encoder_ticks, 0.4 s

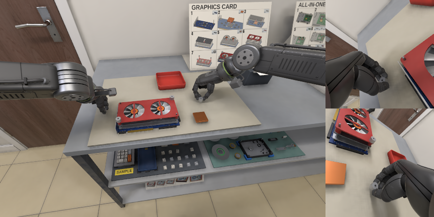R joints 118 59 -120 103 115 -47 -21, 525 -214 34, 0 0 -100, 58 82 0, 6, tips 12 29 104, 20 49 105, 5 47 103, -9 36 47, -18 35 43. L joints 125 41 -125 119 69 -63 88, 517 147 31, 0 0 -100, -100 -8 0, 7, tips 14 -25 105, 21 -43 105, 5 -45 105, -9 -36 47, -18 -35 43. Torso joints 533. Base. Camera 135 -12 386, 70 -10 -71, -14 -99 0
3392,2722,688,3219,3362,1514,1804,6,12,29,104,20,49,105,5,47,103,-9,36,47,-18,35,43,3470,2517,628,3403,2832,1336,3050,7,14,-25,105,21,-43,105,5,-45,105,-9,-36,47,-18,-35,43,533,0,0,2048

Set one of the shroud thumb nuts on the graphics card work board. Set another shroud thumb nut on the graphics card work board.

3373,2723,682,3224,3348,1536,1806,6,12,29,104,19,52,106,5,47,103,-9,36,47,-18,35,42,3453,2516,625,3405,2809,1340,3064,7,14,-24,105,21,-44,105,5,-46,105,-9,-35,47,-18,-35,43,533,0,0,2048
